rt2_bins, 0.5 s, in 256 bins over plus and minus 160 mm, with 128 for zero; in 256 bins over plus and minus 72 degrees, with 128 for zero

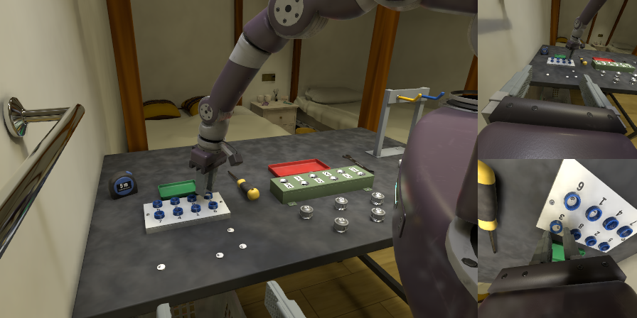R 593 -204 41, 20 0 -98, 1 100 0, 24. L 264 181 179, 79 -61 -7, -62 -78 -8, 94. Camera 151 339 411, 49 -79 -38, -85 -53 0

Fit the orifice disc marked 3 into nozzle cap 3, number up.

0 128 128 143 128 127 128 188 128 128 128 128 128 128 0
